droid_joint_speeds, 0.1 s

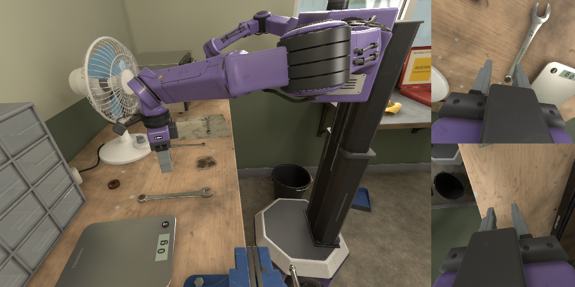R joints 109 58 59 107 -59 -87 -29, 486 -269 251, 0 0 -100, 98 18 0, 31. L joints 100 59 68 86 -56 -93 -107, 549 369 251, 0 0 -100, -35 94 0, 42. Torso joints 815. Base. Camera 340 810 592, 13 -84 -53, -99 -11 -5

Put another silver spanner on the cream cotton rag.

[0.00, 0.00, 0.00, 0.00, 0.00, 0.00, 0.00, 0.67, -0.09, 0.08, 0.01, -0.25, -0.05, 0.09, -0.77, 0.56, 0.000, 0.000, 0.000, 0.00]
